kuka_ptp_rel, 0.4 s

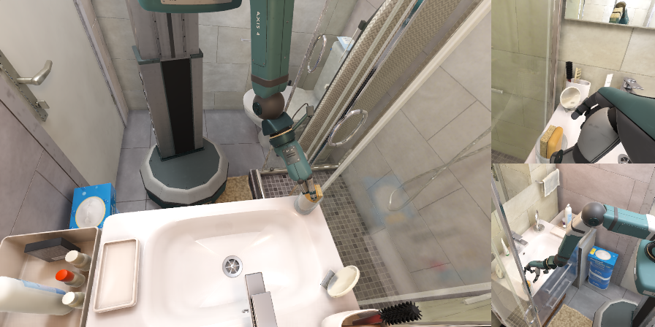R joints -10 67 96 -37 44, 696 150 968, 32 48 -81, 91 -39 13, 41, tips 15 8 125, 16 84 126, 6 44 74. Torso joints 858. Camera 854 -206 1459, -46 37 -81, 45 88 15

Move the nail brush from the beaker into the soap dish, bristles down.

PTP_REL {A1 -0.92, A2 4.22, A3 -4.60, A4 0.12, A5 0.34}
GRIP(34.2)
SET_thumb({thumb_x 0.0, thumb_y 3.0, thumb_z 0.0})
SET_index({index_x 0.1, index_y -7.4, index_z 0.0})
